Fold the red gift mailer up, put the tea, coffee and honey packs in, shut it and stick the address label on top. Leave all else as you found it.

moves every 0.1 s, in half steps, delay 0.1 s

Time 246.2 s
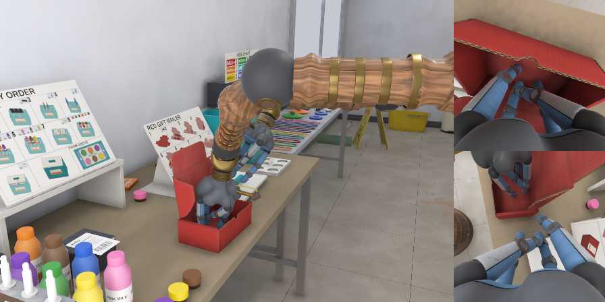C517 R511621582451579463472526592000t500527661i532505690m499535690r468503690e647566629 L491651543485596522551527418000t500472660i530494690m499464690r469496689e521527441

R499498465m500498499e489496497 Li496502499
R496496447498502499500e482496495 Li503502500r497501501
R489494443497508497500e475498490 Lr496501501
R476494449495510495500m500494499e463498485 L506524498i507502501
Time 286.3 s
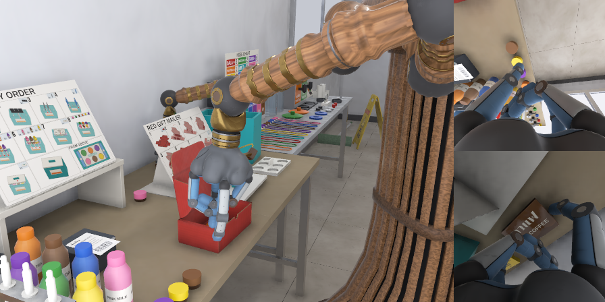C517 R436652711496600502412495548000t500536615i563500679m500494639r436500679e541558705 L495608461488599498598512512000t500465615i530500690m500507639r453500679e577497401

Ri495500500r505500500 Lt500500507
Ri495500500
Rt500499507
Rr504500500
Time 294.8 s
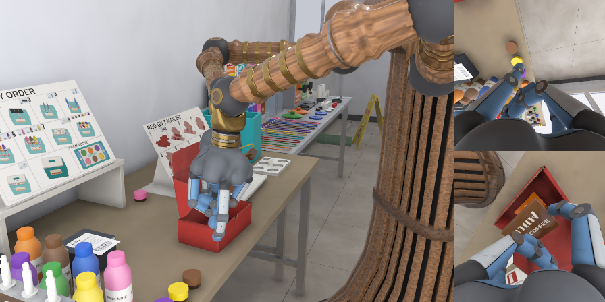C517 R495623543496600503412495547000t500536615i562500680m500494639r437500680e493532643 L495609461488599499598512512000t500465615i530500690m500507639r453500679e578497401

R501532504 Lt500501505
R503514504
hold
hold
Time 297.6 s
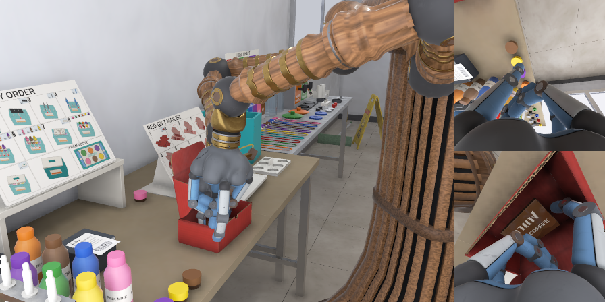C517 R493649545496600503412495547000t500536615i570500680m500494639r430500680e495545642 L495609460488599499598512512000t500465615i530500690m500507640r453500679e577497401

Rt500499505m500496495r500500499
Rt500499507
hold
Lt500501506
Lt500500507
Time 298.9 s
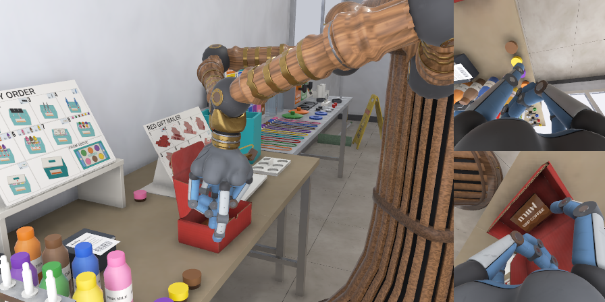C517 R495624544495600502412495547000t500536615i569500679m500494639r430500679e494530644 L495609460488599499598512512000t500465615i530500690m500508639r453500679e578497401

R504390501t500499505 Lt500500507
R507394503m500496494e504440501
R501392506t500499507m500496494
R496398523502500502500 Lt500501507
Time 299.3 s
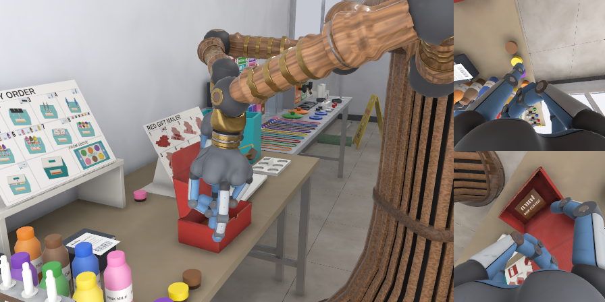C517 R496600544495600503412494547000t500536615i569500679m500494640r430500679e495517645 L495609460488599499598512512000t500465615i530500690m500507639r453500679e577497401

R493408546 Lt500501505
R487426571e529460568
R482444590500500500500t500498505e537470581
R477456599502500502500t500499505e542478589
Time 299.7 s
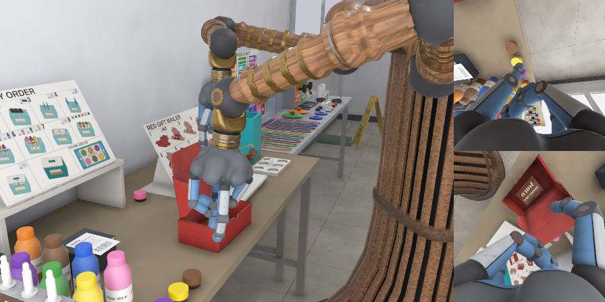C517 R493583558493600503412493547000t500536615i569500679m500494639r430500679e501507659 L495609460488599499598512512000t500465615i530500690m500507639r453500679e577496401

R480466602t500499505e546488588 Lt500501506
R482476604t500499507e553492591 Lt500500507
R482484606502498500500
R485492608
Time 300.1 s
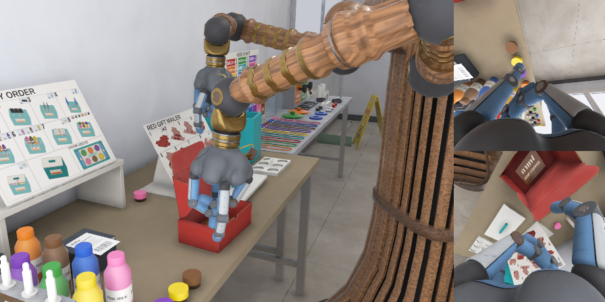C517 R488578580493600504412492546000t500536615i569500679m500494640r430500679e513505680 L495609460488599499598512512000t500465615i530500690m500508639r453500679e577497401

R486496607e561510579 Lt500501507
R486498607500498502500t500499505e566508575 Lt500501505
R486498607e570510572
R486498607502498500500e569512566
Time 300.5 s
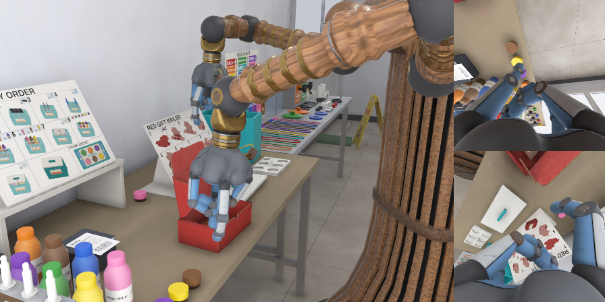C517 R485577603492600503411491545000t500536615i569500679m500494639r430500679e529508698 L495609461488599499598512512000t500465615i530500690m500507639r453500679e577497401

R486498605502498500500t500499507e568512558
R486498605502498500500e567514552 Lt500501506
R488498605502498502500e568514548 Lt500500507
R488498605502498502500e568512544
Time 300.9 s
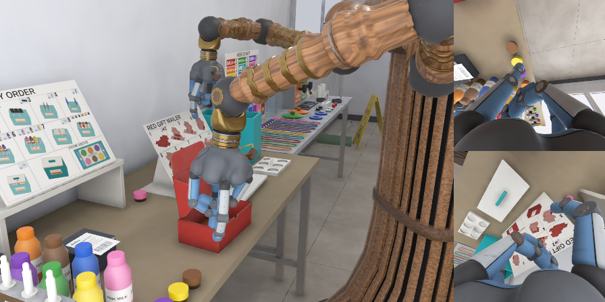C517 R481577627492600504410491543000t500536615i569500679m500494639r430500679e545511711 L495609461488599499598512512000t500465615i530500690m500508639r453500679e577497401

R486496605t500498505e562510537
R486496605502498500500t500499505e560512533 Lt500501507
R488498605t500499505e557510528 Lt500501505
R488498605502498502500t500499507e552510522
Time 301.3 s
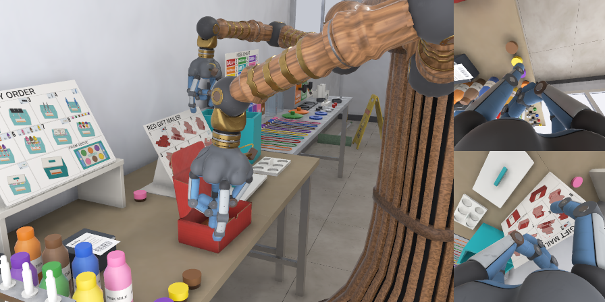C517 R478577650492600503409491542000t500536615i569500679m500494640r430500679e560513719 L495609461488599498598512512000t500465615i530500690m500507640r453500679e577497401

R486498605502498502500e547508519
R486496605502498502500e541510516
R488496605502498502500e536508513 Lt500501506
R488496605502498502500t500499505e530508509 Lt500500507
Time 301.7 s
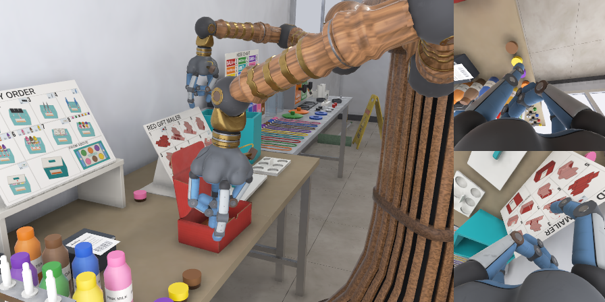C517 R474576674491600504409491540000t500536615i569500679m500494639r430500679e571516723 L495608461488599498598512512000t500465614i530500690m500508639r453500679e577497401

R486498603502498500500e526508508
R484498604500498500500e517508505
R484498604502498502500t500499507e513506504 Lt500501507
R482498602502500502500e504504501 Lt500501505
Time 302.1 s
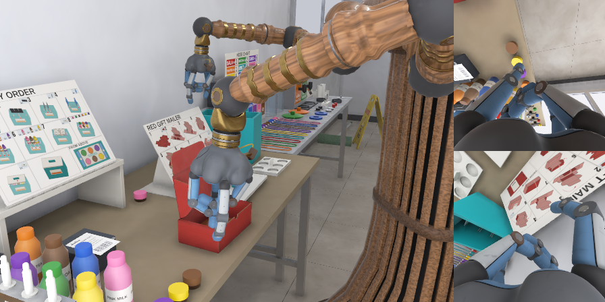C517 R471576697491600503408491538000t500536615i569500679m500494640r430500679e576518725 L495608461488599498598512512000t500465615i530500690m500507640r453500679e577497401

R477500601502502502500e494504499
R471500600502504502500e483506497
R467502598502504502500t500498505e475504494
R463504597502506502500t500499505e460502490 Lt500501506
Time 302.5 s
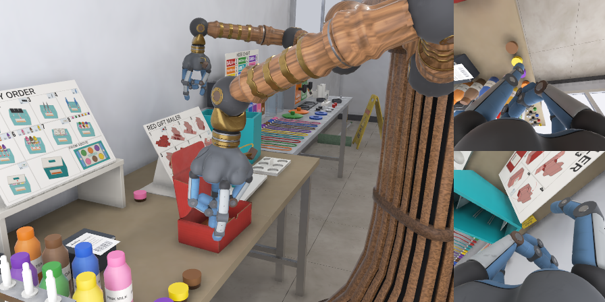C517 R464577720491600503409491540000t500536614i569500679m500494639r430500679e574519724 L495609461488599498598512512000t500465614i530500690m500508639r453500679e577497401

R461502597504508501500t500499505e453502487 Lt500500507
R458502594504506501500t500499507e449504484
R460506593502508502500e442506481
R459516589502508502500e433510476 Lt500501507
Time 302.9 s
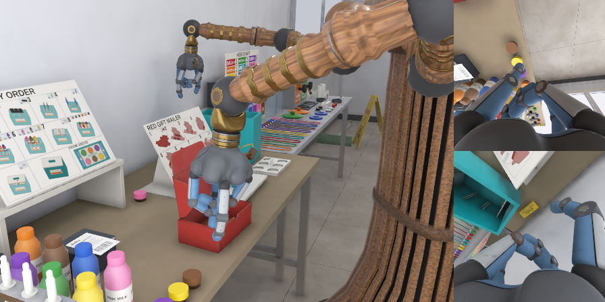C517 R455579741492600503411491545000t500536615i569500679m500494640r430500679e564520721 L495608461488599498598512512000t500465615i530500690m500507639r453500679e577497401

R462534581504508501500e431518474 Lt500501505
R472560555504508501500t500499505e446530480
R482580529504508501500e468542487
R490592512504506501500e481550493
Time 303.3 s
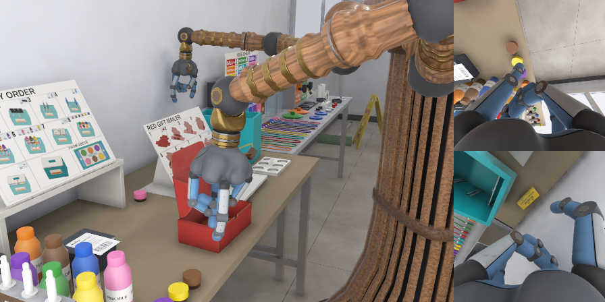C517 R449592755492600504414491549000t500536615i569500679m500494639r430500679e554526717 L494609461488599498598512512000t500465615i530500690m500507639r453500679e577497401

R492594501502506502500t500499507e489552492 Lt500501506
R495594497502506502500e487556492 Lt500500507
R498592498502504502500e489550492
R498584498
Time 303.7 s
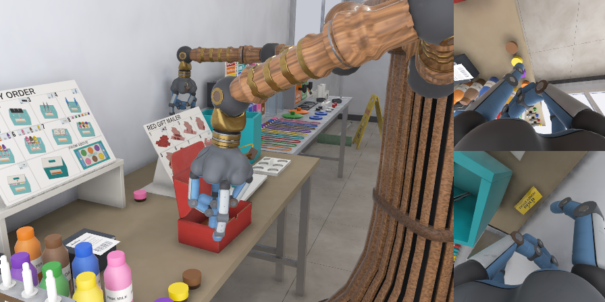C517 R447612756492600505415490553000t500536615i569500679m500494639r430500679e552536716 L494608461488599498598512512000t500465615i530500690m500508639r453500679e577496401

R502578498t500498505 Lt500501507
R502562498t500499505 Lt500501505
R502552498t500499505
R501534496t500499507
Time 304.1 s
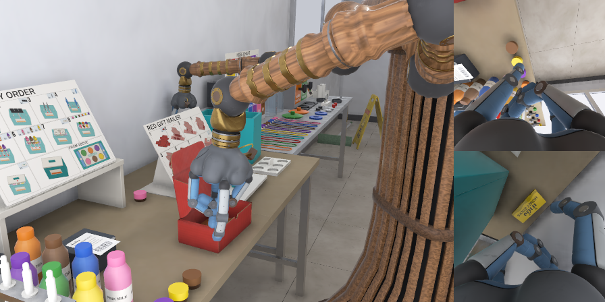C517 R447628756492600505416490553000t500536615i569500679m500494640r430500679e550545714 L495608461488599498598512512000t500465615i530500690m500507639r453500679e577497401

R501520496
Lt500501506
Lt500500507
R504496499t500498505
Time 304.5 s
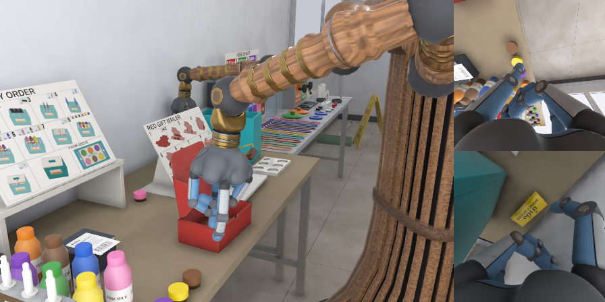C517 R447631756492599506416490553000t500536615i569500679m500494639r430500679e550547714 L495608461488599498598512512000t500465615i530500690m500508639r453500679e577497401

R504498499500502500500t500499505
Rt500499505 Lt500501507
Rt500499507 Lt500501505
R502496498
hold
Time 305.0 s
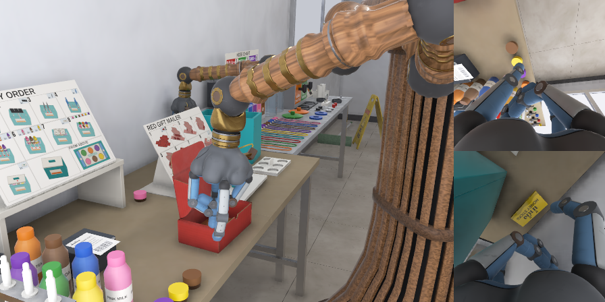C517 R447631756492600506416490553000t500536615i569500679m500494639r430500679e550547714 L495608461488599498598512512000t500465615i530500690m500507639r453500679e577497401

R503494495
R503494493t500499505 Lt500501506
Lt500500507
hold
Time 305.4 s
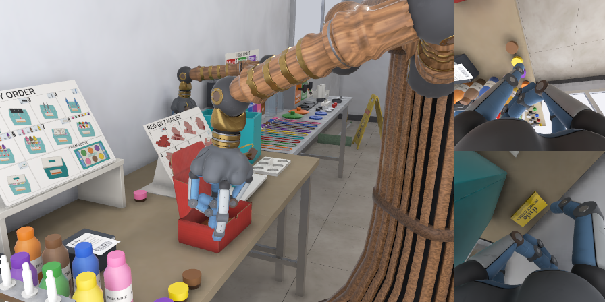C517 R447630755492600506416490553000t500536615i569500679m500494639r430500679e550547714 L495608461488599498598512512000t500465615i530500690m500508639r453500679e577497401

Rt500499507
Lt500501507
Ri508500500r492500500 Lt500501505
hold
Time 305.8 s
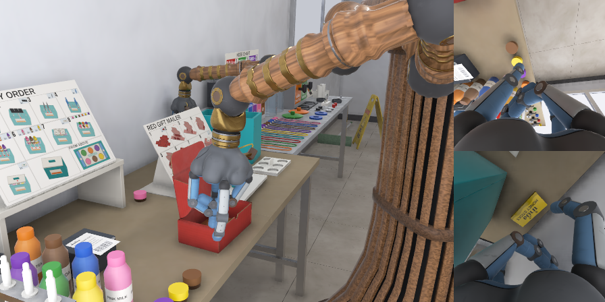C517 R447630755492600506416490553000t500536615i571500679m500494639r429500679e550547714 L495608461488599498598512512000t500465615i530500690m500507640r453500679e577497401

Rt500498505i508500500r492500500
Rt500499505i505500500r495500500 Lt500501506
Rt500499505
Rt500499507 Lt500500507
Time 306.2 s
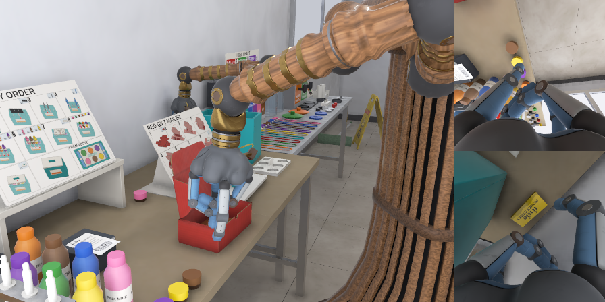C517 R447630755492600506416490553000t500536615i579500679m500494640r420500679e550547714 L495608461488599498598512512000t500465615i530500690m500508639r453500679e577497401

hold
hold
Lt500501507
Rt500499505 Lt500501505
hold
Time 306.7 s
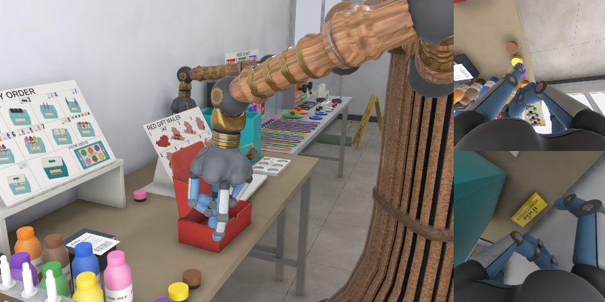C517 R447630755492600506416490553000t500536614i579500679m500494639r420500679e550547714 L495608461488599498598512512000t500465615i530500690m500507640r453500679e577497401

hold
R502522500t500499507e486510490
R500546500500498500500e481522483 Lt500501506
R500558498e479530481 Lt500500507
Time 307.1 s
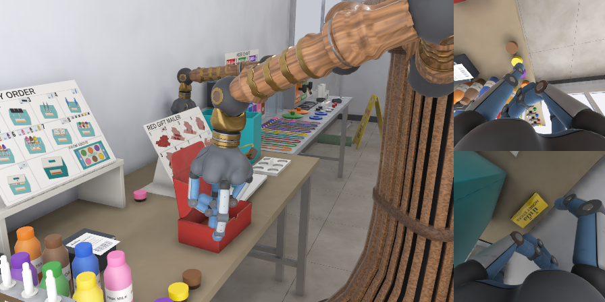C517 R447636755492600505416490553000t500536615i579500679m500494639r420500679e549549713 L495608461488599498598512512000t500465614i530500690m500508639r453500679e577497401

R500556500e481528481
R500556500t500498505
R500552500t500499505 Lt500501507
R502542498t500499505 Lt500501505
